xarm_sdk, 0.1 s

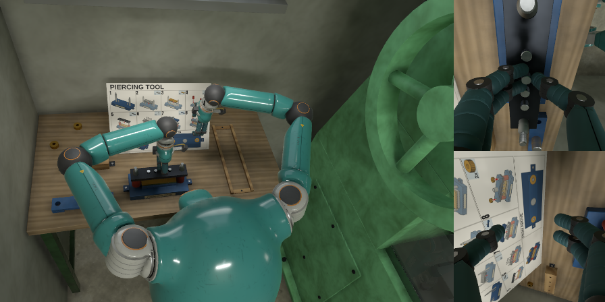R 527 -135 203, 33 7 -94, -93 16 -32, 60, tips 0 -39 145, 12 38 147, -12 38 146. L 397 35 124, -2 2 -100, -99 16 2, 3, tips 0 10 146, 12 -9 147, -12 -10 147. Base. Camera -326 287 1216, 52 -37 -77, -38 -91 18
right.set_servo_cartesian([526.6, -135.5, 203.0, -161.5, 6.6, -97.7])
right.set_gripper_position(407)
right.move_thumb(0.0, -39.3, 145.3)
right.move_index(11.5, 38.1, 146.6)
right.move_middle(-11.5, 38.0, 146.4)
left.set_servo_cartesian([397.0, 35.3, 124.1, 178.8, 1.1, -99.3])
left.set_gripper_position(20)
left.move_thumb(0.0, 10.4, 145.8)
left.move_index(11.5, -9.1, 147.5)
left.move_middle(-11.5, -10.3, 146.6)
base.move(0.0, 0.0, 0.0)

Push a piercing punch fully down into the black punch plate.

right.set_servo_cartesian([526.6, -135.4, 203.0, -161.5, 6.6, -97.7])
right.set_gripper_position(412)
right.move_thumb(0.0, -39.6, 145.3)
right.move_index(11.5, 38.8, 146.6)
right.move_middle(-11.5, 38.8, 146.4)
left.set_servo_cartesian([396.9, 35.4, 124.9, 178.6, 1.3, -99.3])
left.set_gripper_position(0)
left.move_thumb(0.0, 5.8, 143.7)
left.move_index(11.5, -6.3, 145.4)
left.move_middle(-11.5, -7.7, 145.6)
